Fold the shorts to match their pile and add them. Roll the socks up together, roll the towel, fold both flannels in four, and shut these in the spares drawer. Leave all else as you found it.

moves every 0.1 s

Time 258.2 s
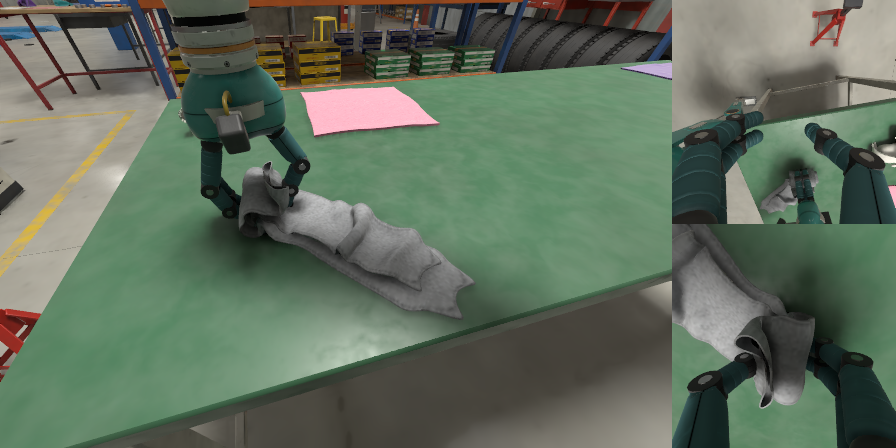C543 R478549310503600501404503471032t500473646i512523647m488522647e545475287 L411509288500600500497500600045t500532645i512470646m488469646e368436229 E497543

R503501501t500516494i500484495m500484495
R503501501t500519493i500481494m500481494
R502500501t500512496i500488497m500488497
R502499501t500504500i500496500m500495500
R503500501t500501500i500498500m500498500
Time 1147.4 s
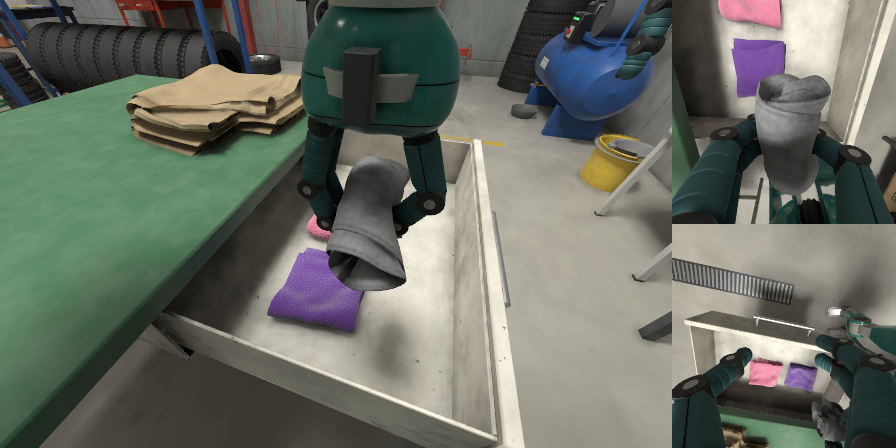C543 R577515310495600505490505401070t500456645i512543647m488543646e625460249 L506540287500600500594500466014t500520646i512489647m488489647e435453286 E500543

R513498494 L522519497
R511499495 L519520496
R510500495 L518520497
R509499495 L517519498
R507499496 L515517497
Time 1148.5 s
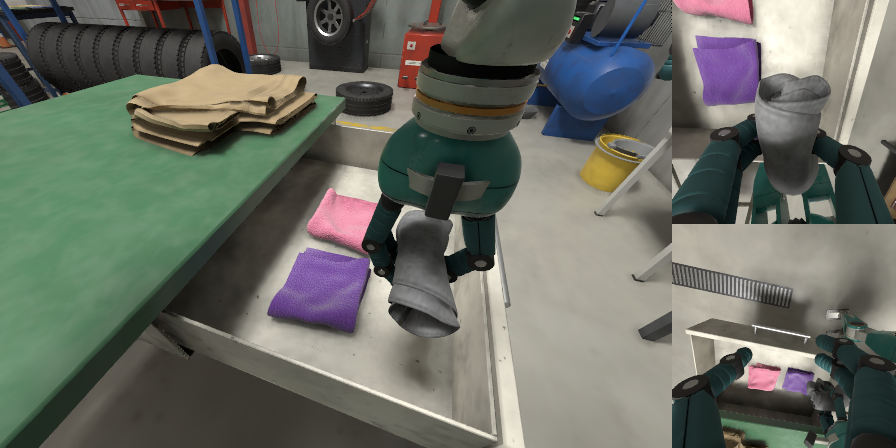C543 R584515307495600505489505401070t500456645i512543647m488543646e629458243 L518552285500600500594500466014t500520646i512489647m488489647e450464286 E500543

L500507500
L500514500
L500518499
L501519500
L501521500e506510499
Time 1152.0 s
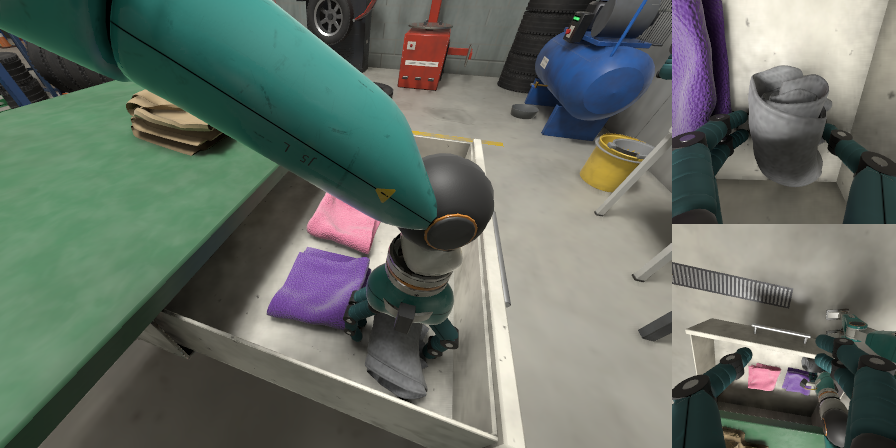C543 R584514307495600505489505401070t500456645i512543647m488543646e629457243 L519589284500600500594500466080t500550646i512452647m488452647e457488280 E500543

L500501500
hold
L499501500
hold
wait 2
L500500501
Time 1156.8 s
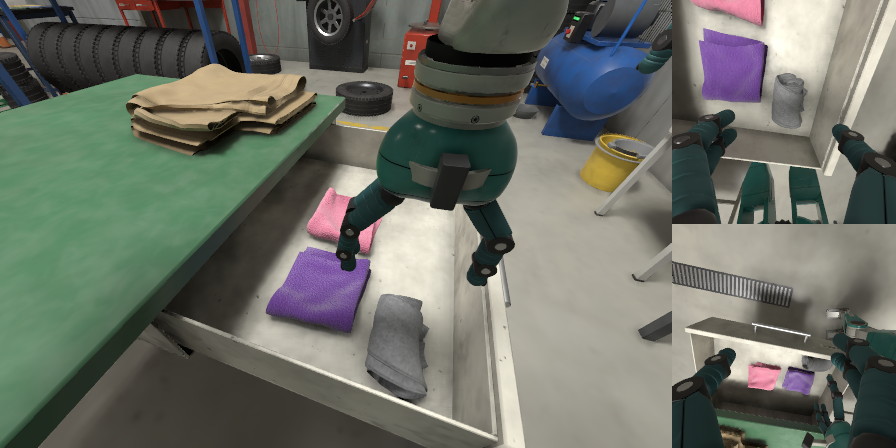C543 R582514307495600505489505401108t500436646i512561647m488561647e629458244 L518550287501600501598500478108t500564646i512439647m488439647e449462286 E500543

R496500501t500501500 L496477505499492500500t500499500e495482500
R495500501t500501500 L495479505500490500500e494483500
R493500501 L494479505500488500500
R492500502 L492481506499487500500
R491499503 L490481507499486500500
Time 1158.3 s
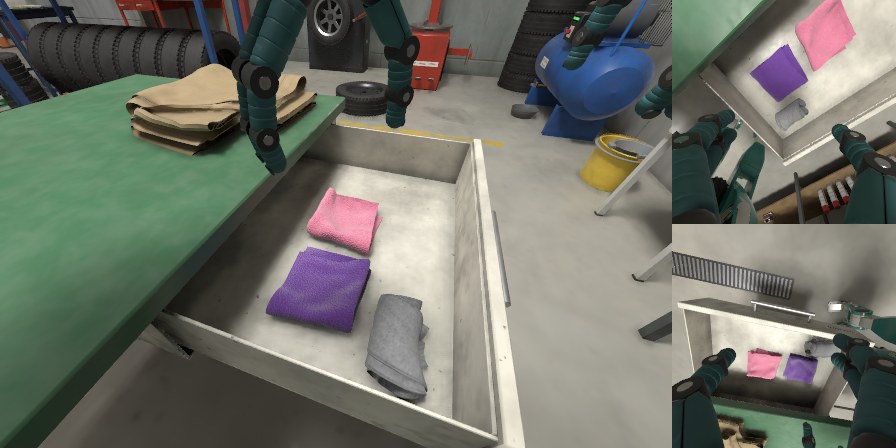C543 R564514311495600505490505401108t500437646i512561647m488561647e620462257 L499522299504600500584497554107t500563646i512439647m488438647e426444284 E500543

R484500503500499500500 L486494509500484499500
R483499503500498500500 L486493510500484499500
R483500503500498500500 L486494510500485500500e490493495
R482500504 L486495510500485500500e491492495
R482500504500499500500 L485495510500485500500
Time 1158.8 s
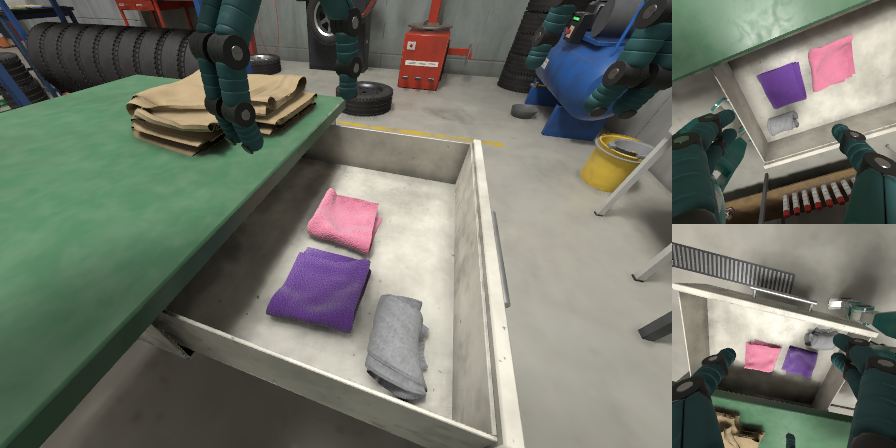C543 R554514313495600505492505400108t500437646i512561647m488561647e614464263 L491518305505600501564496577107t500563646i512439647m488438647e419441281 E500543

R481501503500498500500 L485496510500486500500
R481500504 L486495511500486500500
R481500504500498500500 L486496510500486500500
R481500504 L486497510500486500500
R481500504500499500500 L487497510500486499500
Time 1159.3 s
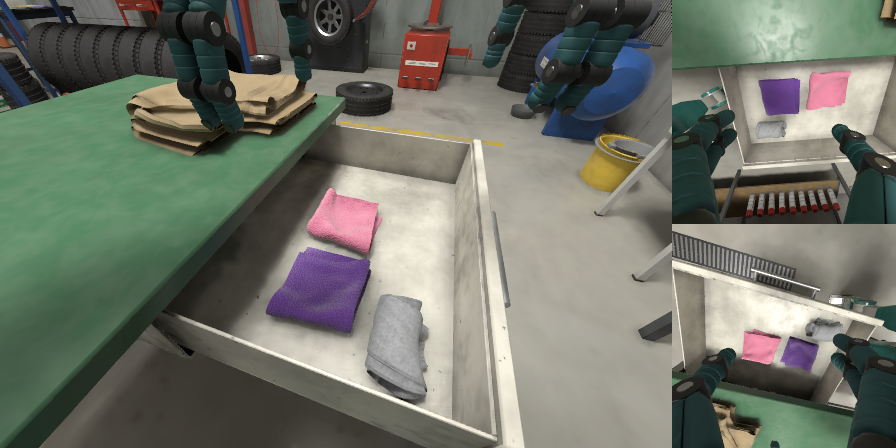C543 R544515316495600505496505400108t500437646i512561647m488561647e606465270 L483516310505600502540496591107t500563646i512439647m488438647e414440279 E500543

R482500503500499500500 L487497509500487499500
R482499503501498500500 L487498509500488500500
R482500503 L487498509500488500500
R482500504500499500500 L488498509501488500500
R482500504 L489499509501489500500
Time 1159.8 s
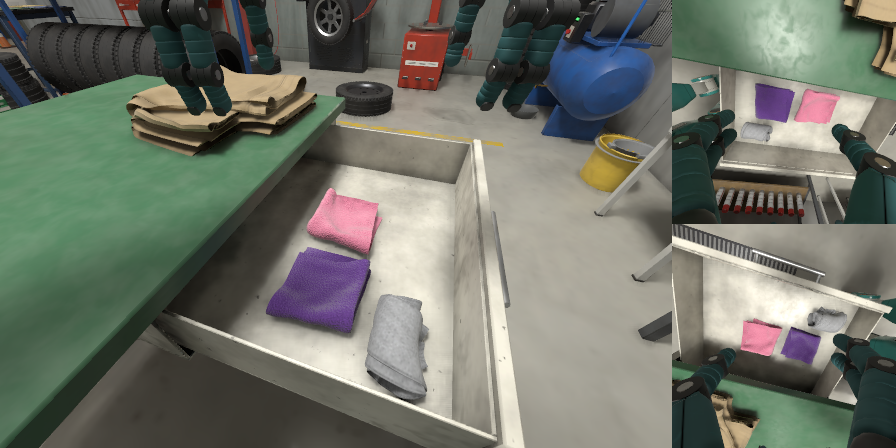C543 R534515318495600505498505400108t500437646i512561647m488561647e598466275 L476515316505600504517495598107t500563646i512439647m488438647e410439278 E500543

R483500503500499500500 L489499508500490500500
R485500503500499500500 L489500508500490500500
R487500503500499500500 L491500507500491500500
R492500501 L495500504500495500500
R497500500 L498500501500498500500
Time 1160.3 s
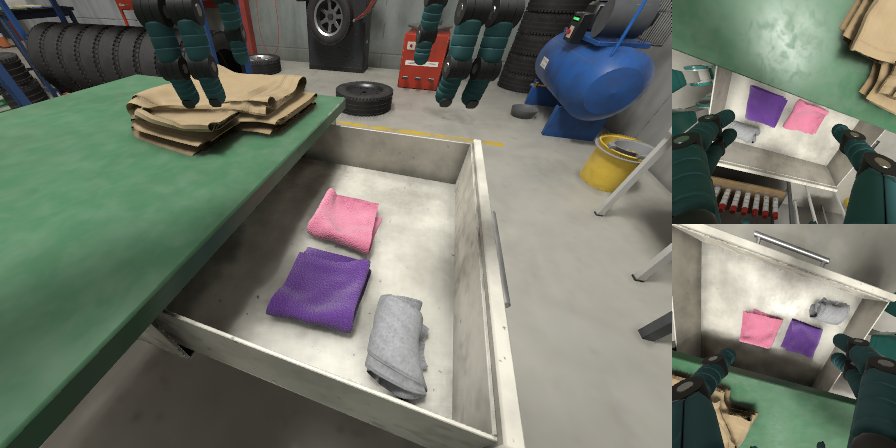C543 R526515319495600505500505400108t500437646i512561647m488561647e592466278 L471515319505600505501495600107t500563646i512439647m488438647e408439277 E500543

hold
hold
hold
B500500504
B501501511
B502502519
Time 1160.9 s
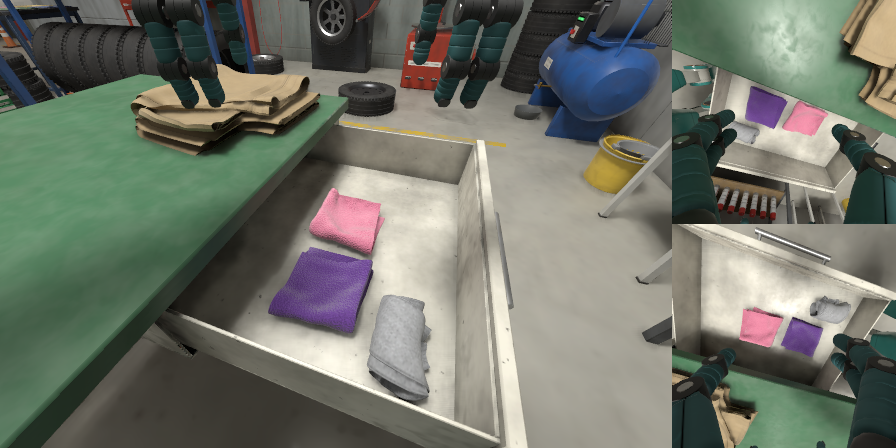C543 R526515319495600505500505400108t500437646i512561647m488561647e591466278 L471515319505600505500495600107t500563646i512439647m488438647e407439277 E500543

B503503526
B504503533
L500500500 B504503540
B504504547
B505505553
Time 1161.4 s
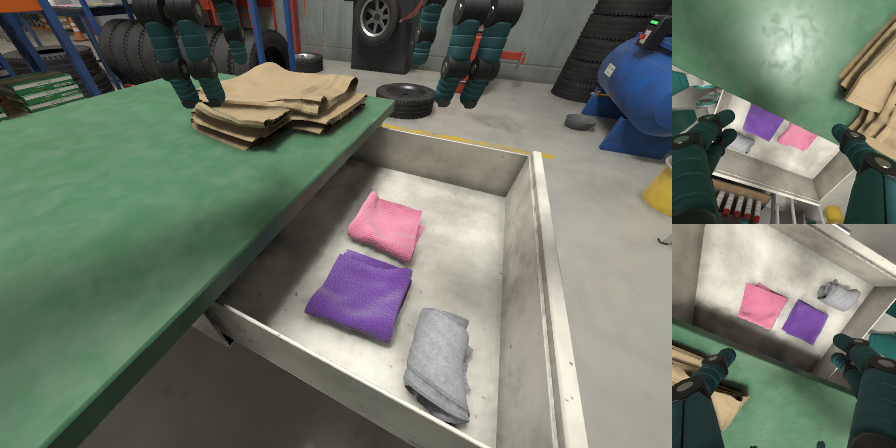C543 R526515319495600505500505400108t500437646i512561647m488561647e591466278 L471515319505600505500495600107t500563646i512439647m488438647e407439277 E500543

B506506559
B507506564
B507506568
B507506572
B507507576
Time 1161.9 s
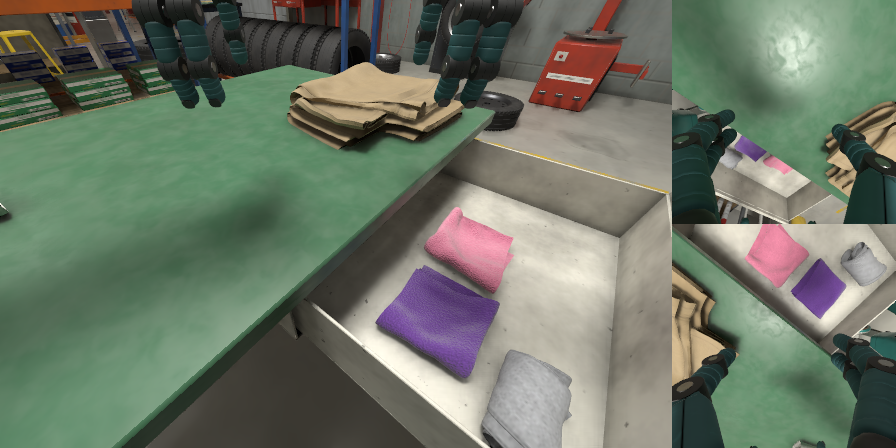C543 R526515319495600505500505400108t500437646i512561647m488561647e591466278 L471515319505600505500495600107t500563646i512439647m488438647e407439276 E500543

B507508578
B508508580
B508508581
B508507581
B508507581
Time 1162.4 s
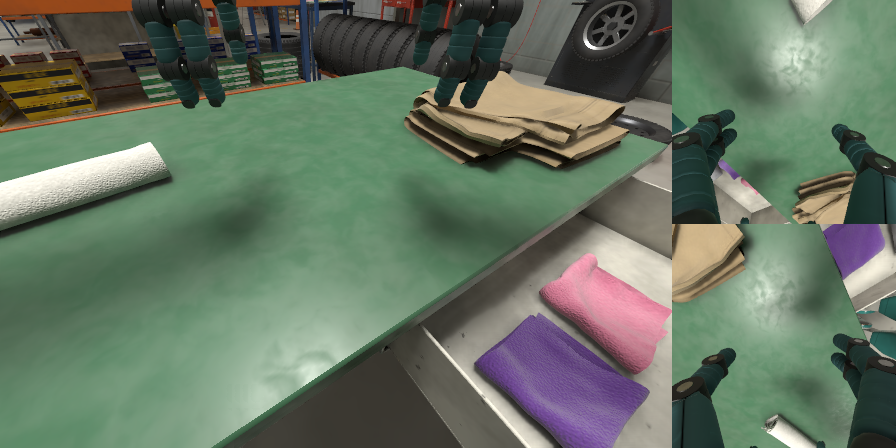C543 R526515319495600504500504400108t500437646i512561647m488561647e591466278 L471515319505600505500495600107t500563646i512439647m488438647e407439276 E500543

B508507580
B507508578
B507508576
B507507573
B507506569
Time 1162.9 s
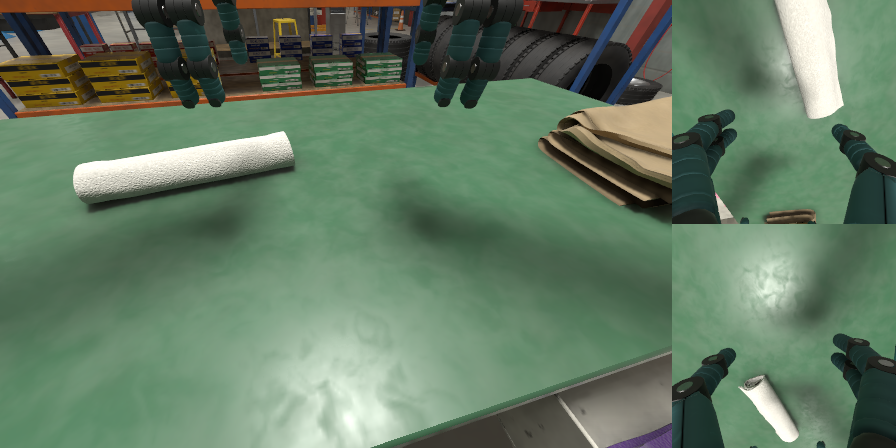C543 R526515319495600505500505400108t500437646i512561647m488561647e592466278 L471515319505600505500495600107t500563646i512439647m488438647e408439276 E500543

B507506564
B506505560
B505505553
B505504548
B504504541
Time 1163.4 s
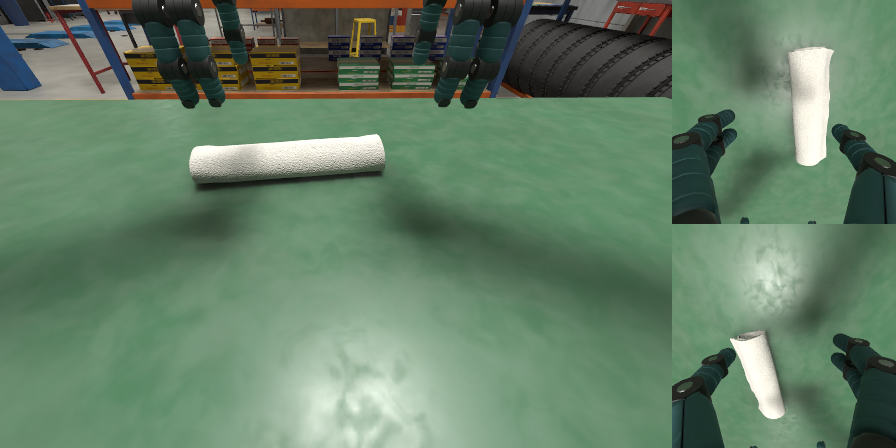C543 R526515319495600505500505400108t500437646i512561647m488561647e592466278 L471515319505600505500495600107t500563646i512439647m488438647e408439277 E500543

B503503534
B503502527
B502502520
B501501512
hold
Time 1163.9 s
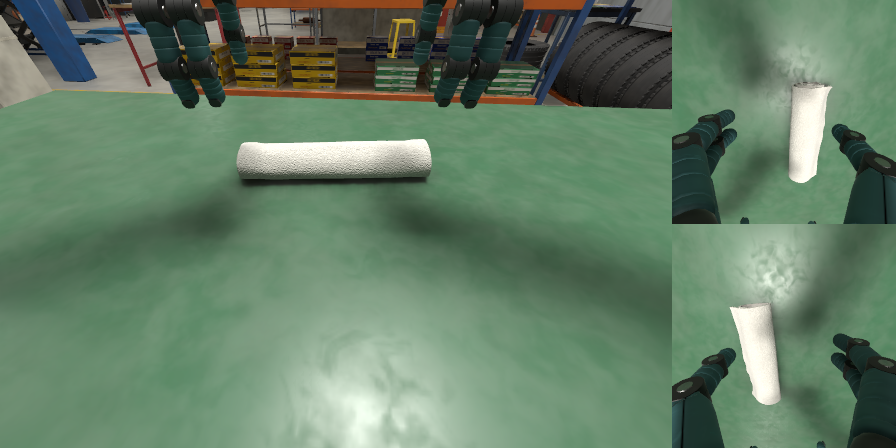C543 R526515319495600505500505400108t500437646i512561647m488561647e592466278 L471515319505600505500495600107t500563646i512439647m488438647e408439276 E500543

hold
hold
hold
hold
R499505508 L502505507
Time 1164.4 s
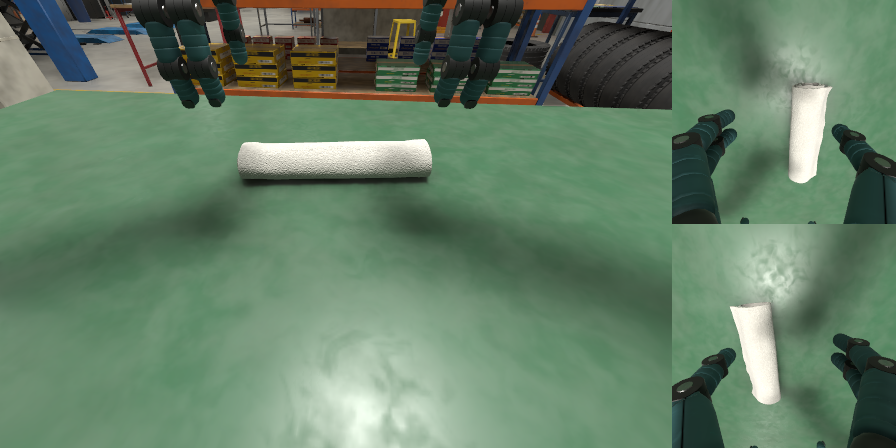C543 R526515319495600505500505400108t500437646i512561647m488561647e592466278 L471515319505600505500495600107t500563646i512439647m488438647e408439277 E500543

R499509516501499500500 L504510514501499500500
R498513519 L505514517
R498514520501499500500 L504514517501499500500
R498516520501499500500 L504516517
R499518519501499501500 L504518517501499499500
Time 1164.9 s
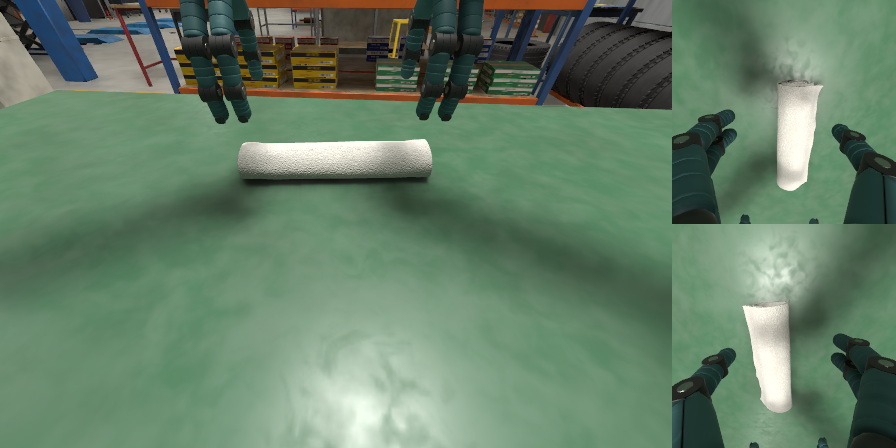C543 R525522329495600505501506400108t500437646i512561647m488561647e586469280 L473522328505600506499494600107t500563646i512439647m488438647e413445281 E500543

R499519517502498501500 L504520515501498499500
R499521515 L503521513
R499522512501499500500 L502521510501499500500
R499522509501499500500 L501522508502499500500
R500522506 L501523505
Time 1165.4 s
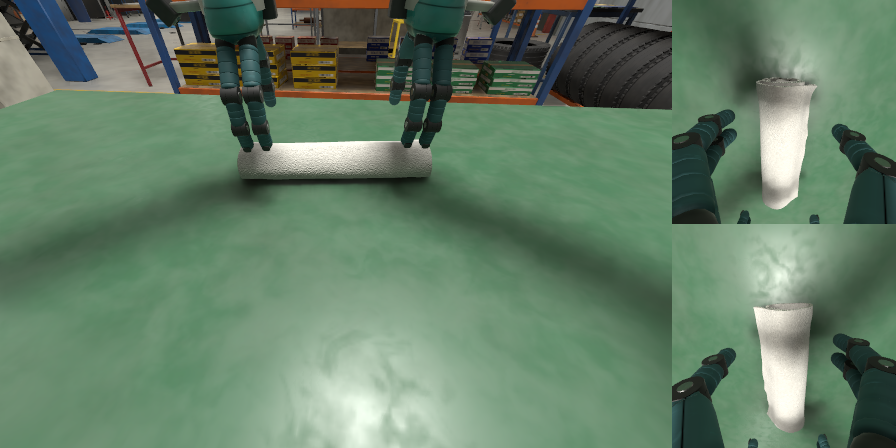C543 R525533337494600507504507400108t500437646i512561647m488561647e581475281 L475534335505600508496492600107t500563646i512439647m488438647e418453283 E500543

R500523504 L501523504
R500524503 L501523503
R500522502 L499523502
R499521501 L500521501
R500518500 L500518501
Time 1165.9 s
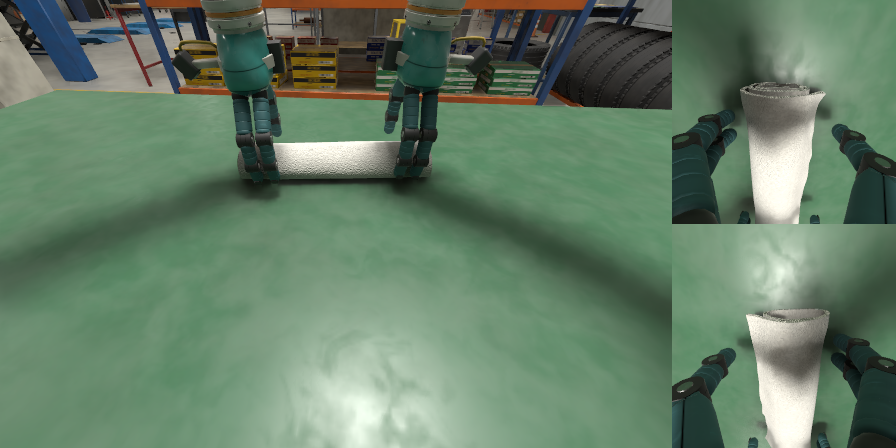C543 R525546339494600507504507400108t500437646i512561647m488561647e579481281 L475546337505600508496492600107t500563646i512439647m488438647e421461284 E500543

R500511500 L500511500
hold
hold
hold
R500500499501500500500t500504500i500497500m500496500 L500500499t500496500i500504500m500504500
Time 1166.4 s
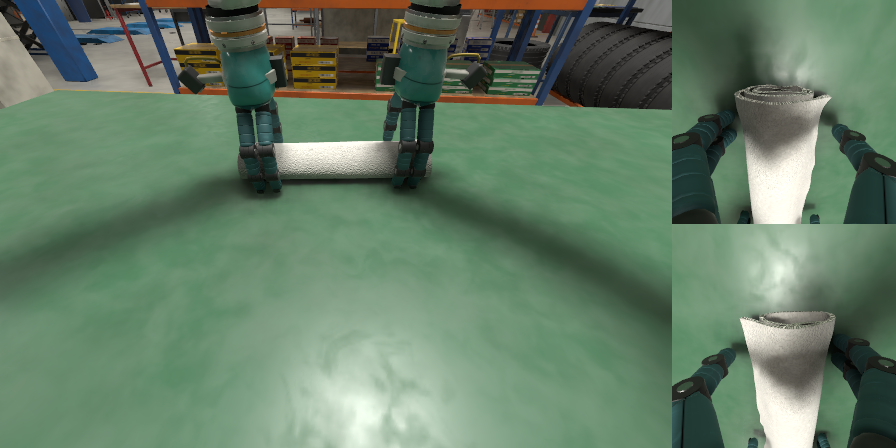C543 R525549339494600508504508400108t500437646i512561647m488561647e578482281 L475549336505600508496492600107t500563646i512439647m488438647e421463285 E500543

R500500498t500505500i500496500m500495500 L500500498t500495500i500505500m500505500
R501500498i500496500m500495500 L500500498
R501500498t500503500i500496500m500495500 L501500498501500499500t500497500i500505500m500505500
R500500498t500502500i500496500m500495500 L501500498i500505500m500505500
R500500498501500501500t500502500i500496500m500495500 L500500498t500498500i500505500m500505500
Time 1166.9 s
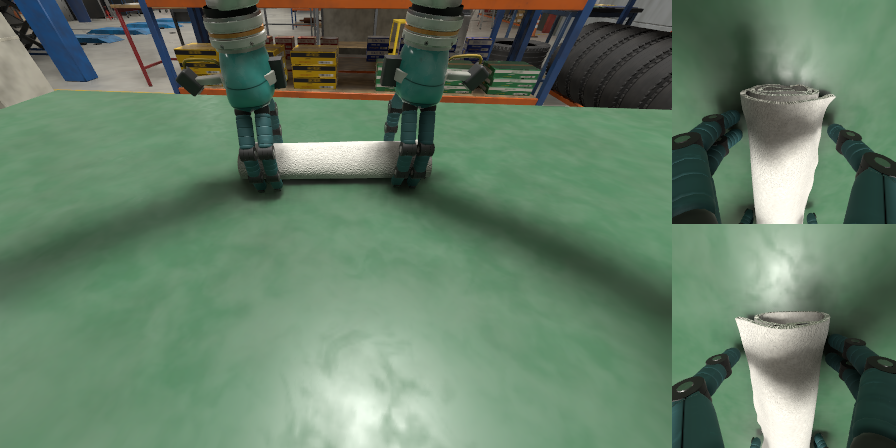C543 R525549337494599509504509400095t500442646i512556647m488554647e580482280 L475549335506599509496491600095t500558646i512445646m488446647e420462284 E500543

R501500498t500503500i500495500m500495500 L500500498t500497500i500505500m500505500
R500500498501500500500t500503500i500495500m500495500 L500500498501500501500t500497500i500505500m500505500
Rt500504500i500495500m500495500 Lt500496500i500505500m500505500
R500500499t500504500i500495500m500495500 L500500500501500500500i500506500m500505500
Rt500504500i500495500m500495500 Lt500496500i500505500m500505500
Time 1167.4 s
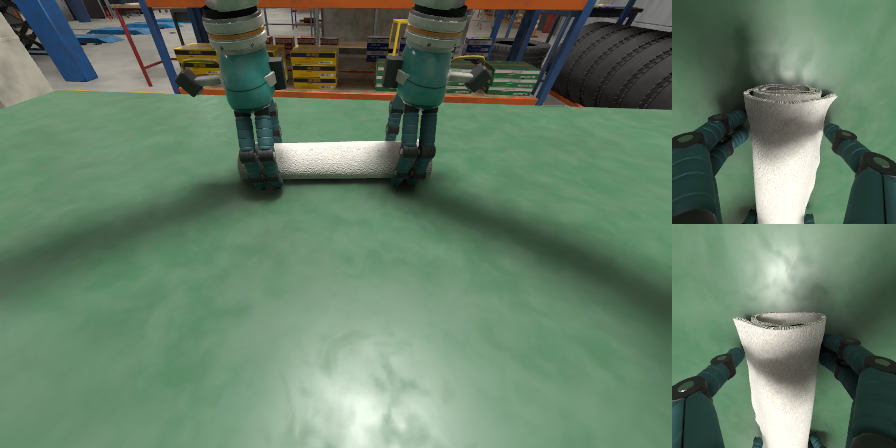C543 R525549337494599510504510401084t500447645i512549647m488547646e581482280 L475549335506599511496490599083t500553646i512452646m488453647e420461284 E500543

R500500500t500504500i500495500m500495500 Lt500496500i500506500m500505500
Rt500504500i500495500m500495500 Lt500496500i500505500m500505500
Rt500504500i500495500m500495500 L499501500499500500500t500496500i500505500m500505500
R499500500499500500500t500504500i500495500m500495500 Lt500496500i500505500m500505500
Rt500504500i500495500m500495500 L500500500499500500500t500496500i500505500m500505500
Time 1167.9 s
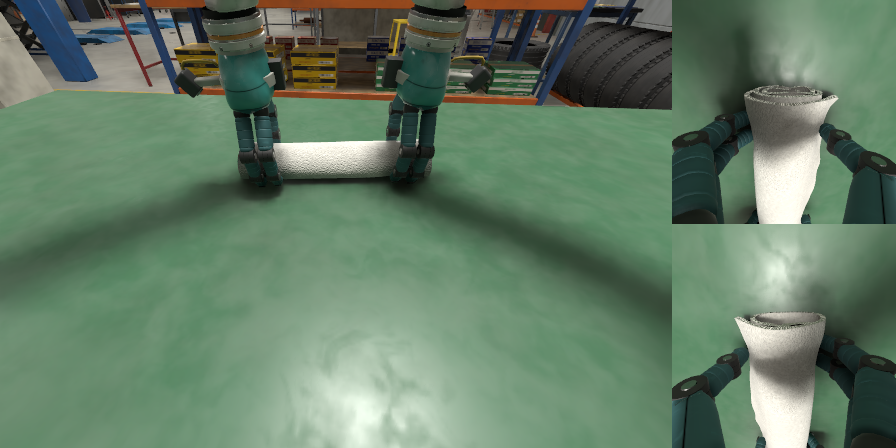C543 R525549337494599509504509401072t500453645i512543647m488540646e581482280 L475549335505599510496491599071t500547646i512459646m488459647e420462284 E500543

R500500501499500500500t500504500i500495500m500495500 L501500500499500500500t500496500i500505500m500505500
R501500501499500500500t500504500i500495500m500495500 L501500500499500500500t500496500i500505500m500505500
R500500500498500500500t500505500i500495500m500495500 L500500500498500500500t500495500i500505500m500505500
R500500500t500505500i500495500m500495500 Lt500495500i500505500m500505500
R500500500499500500500t500505500i500495500m500495500 L500500500499500500500t500495500i500505500m500505500
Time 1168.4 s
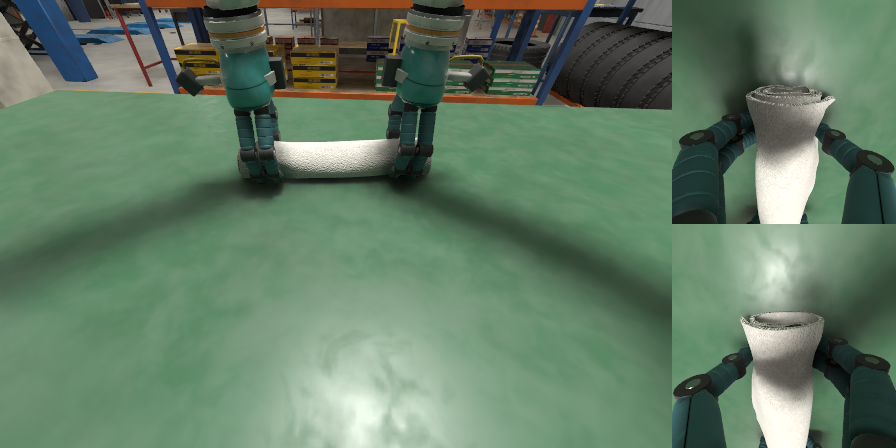C543 R525549337494600507504507400059t500459645i512536647m488534647e580482280 L475549335505600507496493600058t500541646i512466646m488466647e421462284 E500543

R500500500498500500500t500505500i500495500m500495500 L500500500498500500500t500495500i500505500m500505500
Rt500505500i500495500m500495500 Lt500495500i500505500m500505500
Rt500505500i500495500m500495500 Lt500495500i500505500m500505500
Rt500505500i500495500m500495500 Lt500495500i500505500m500505500
Rt500505500i500495500m500495500 Lt500495500i500505500m500505500
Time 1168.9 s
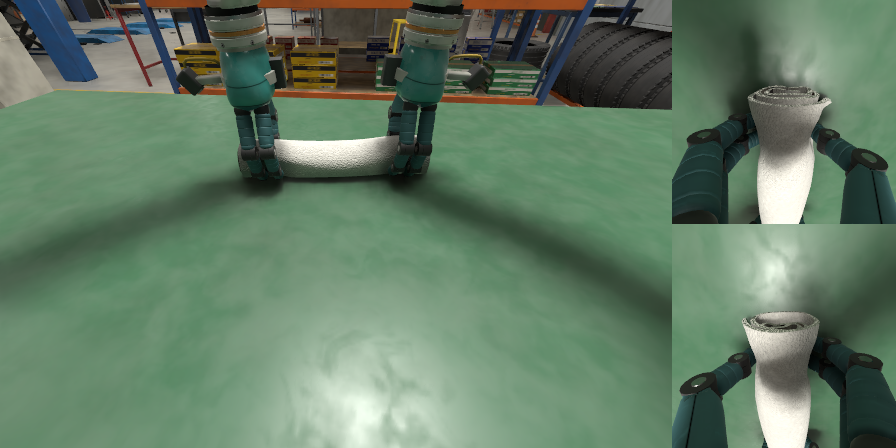C543 R525549337493600505504505400046t500466646i512529647m488527647e579482280 L475549335506600505496495600045t500535646i512472646m488472647e421463285 E500543

Rt500505500i500495500m500495500 L500500501t500495500i500505500m500505500
Rt500505500i500495500m500495500 Lt500495500i500505500m500505500
Rt500505500i500495500m500495500 L500500500t500494500i500505500m500505500
Rt500505500i500495500m500495500 Lt500494500i500505500m500505500
Rt500505500i500495500m500495500 Lt500494500i500505500m500506500
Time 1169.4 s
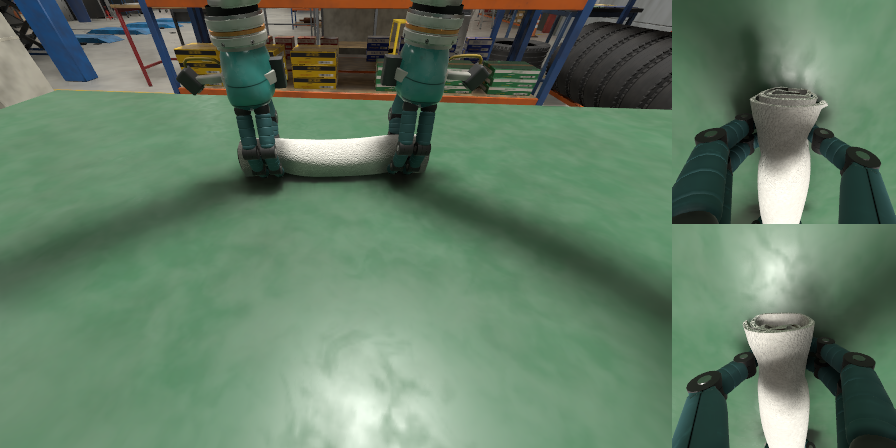C543 R525549337493600505504505400034t500471646i512524647m488522647e579482280 L475549335506600505496495600033t500528646i512479647m488478647e421463285 E500543

R501500500501500500500t500506500i500494500m500494500 L500500500501500500500t500494500i500505500m500506500
Rt500506500i500494500m500494500 Lt500494500i500505500m500506500
R500500500501500500500t500506499i500494499m500493499 L500500500501500500500t500493500i500505500m500506500
Rt500507499i500493499m500493499 Lt500493499i500506499m500506499
Rt500502499i500493499m500493499 Lt500492499i500506500m500507499
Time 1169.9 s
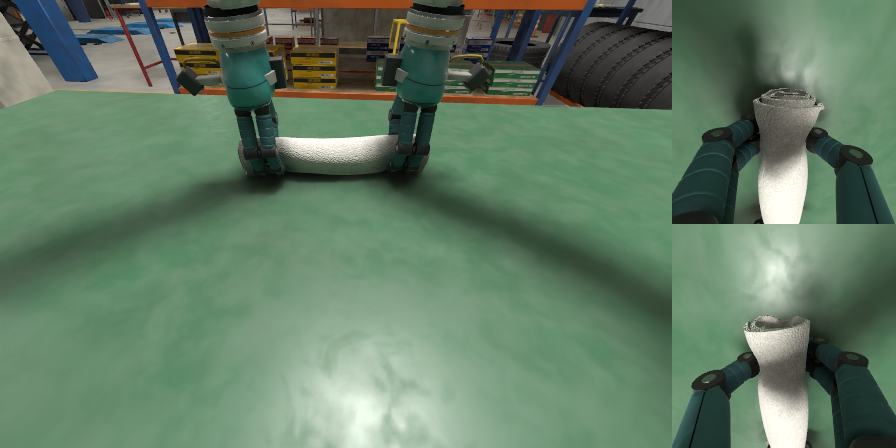C543 R525549337493600507504507400026t500475646i512518647m488518647e580482280 L475549335506600507496493600021t500523647i512484647m488484647e421462284 E500543

Rm500493499 Lt500492499i500506500m500507499
Ri500494499m500493499 Lt500498499i500505500
Rt500502499i500494499m500493499 Li500507499m500507499
R501498500t500502499i500494499m500493499 L500498500i500507499m500507499
R501492500i500494499m500493499 L500492500t500497499i500507499m500507499
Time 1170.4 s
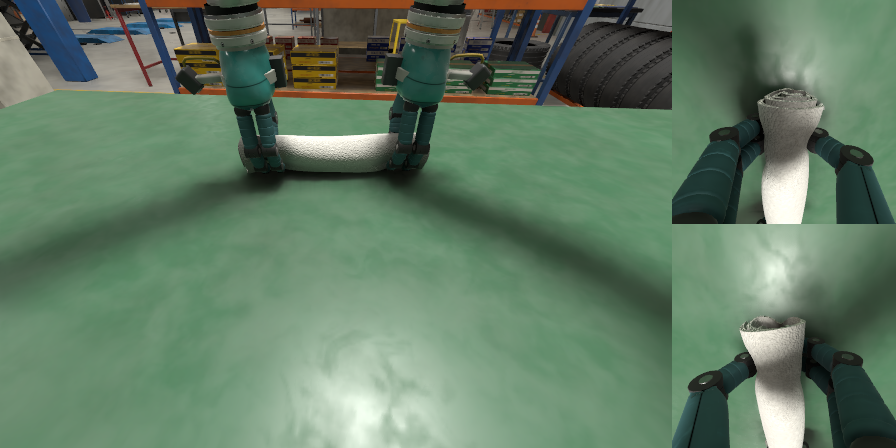C543 R525548337493600506504507400026t500471646i512514647m488513648e580482280 L475548335506600507496494600017t500524647i512489647m488489647e421462284 E500543

R500486501t500502499i500494499m500492499 L499486501t500497499i500507499m500507499
R499483500t500502499i500494499 L499484500i500507499m500507499
R500483499i500494500m500492499 L500483499500499500500i500507499m500507499
R502482500500499500500t500502499i500494499m500492498 L502482498t500496499i500507499m500508499
R505481500500498500500t500502499i500493499m500492498 L504481497500498500500t500496499i500508499m500508499
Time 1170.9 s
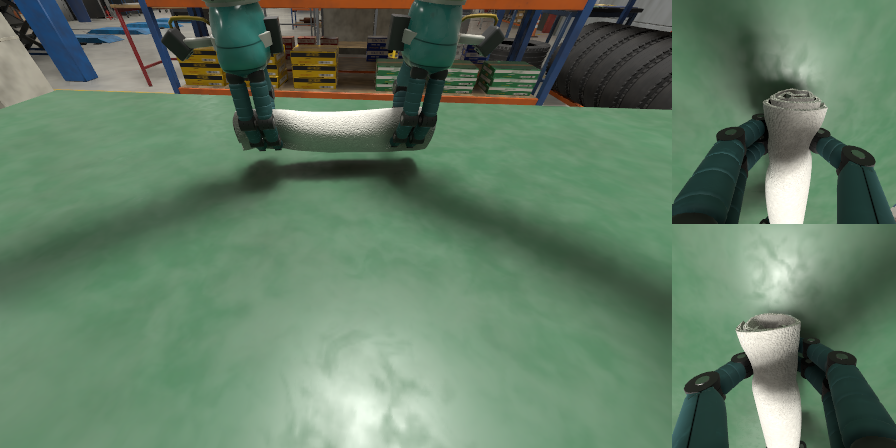C543 R525538337493600507505507400025t500467646i512510648m488508648e582478281 L476539334506600507495493600016t500526647i512493648m488493648e419457284 E500543

R507481498500497500500i500492499m500491499 L507481495500497500500t500489497i500507497m500508497e501484499
R509482498500497500500t500502499m500492499 L510481493500497500500t500479493i500514493m500514493
R511483498500497500500t500501500i500493499 L511483492500497500500t500470488i500519489m500520489
R512485498500496500500t500504499i500496498m500494497 L513485491500496500500t500471488m500520489
R515487498500495500500t500515497i500490495m500488494 L515487488500495500500i500519490
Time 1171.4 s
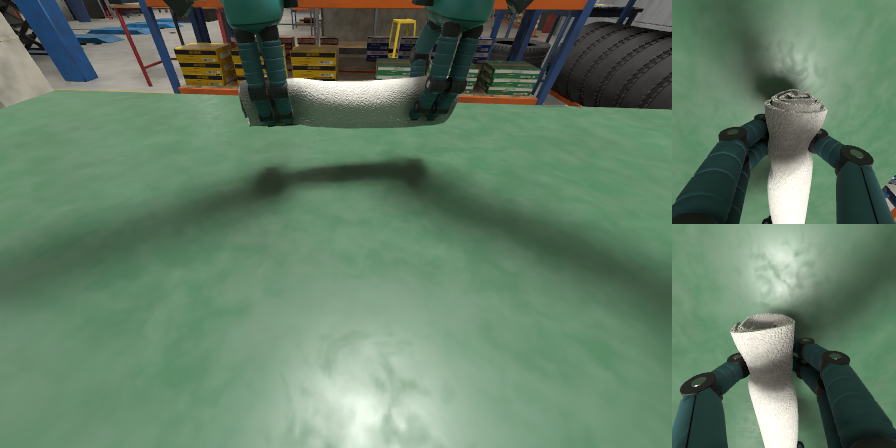C543 R531529335493600506512507401024t500464646i512506648m488504648e587473280 L482529330505600508488493599010t500523646i512496647m488496647e421449284 E500543

R517489497500495500500t500525493i500484491m500483490 L517489487500494500500
R517491496500495500500t500528491i500482490m500481489 L518490487500494500500
R517492496500494499500 L519492486500494500500
R518493497500494499500i500484492m500483491 L519493486500494500500
R517493497500494500500 L519494486499494500500
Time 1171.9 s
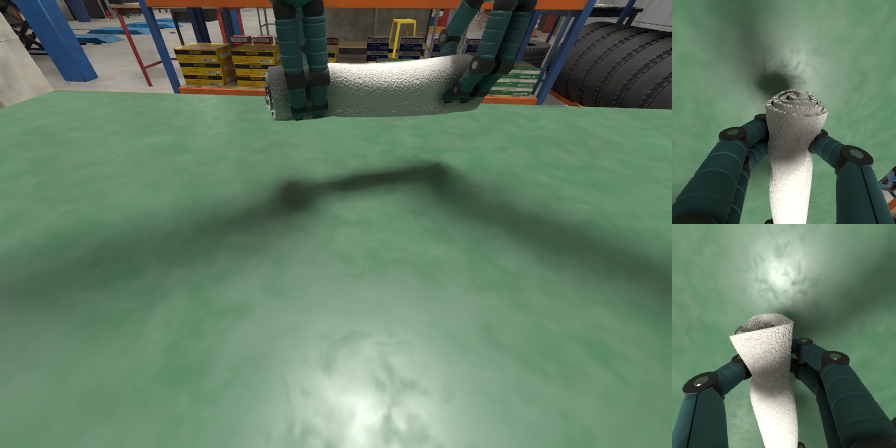C543 R541524333493600506523507403015t500469645i512502645m488500645e595470277 L492524322504600509477493597009t500522646i512496647m488496647e426445284 E500543

R517495496500494500500 L519494486499494500500
R518496496500494500500 L520495485500494500500
R517497497500495500500 L519497486500494500500
R516497497500495500500 L519498487500494500500
R516498496500494500500 L519498487500493500500i500518490
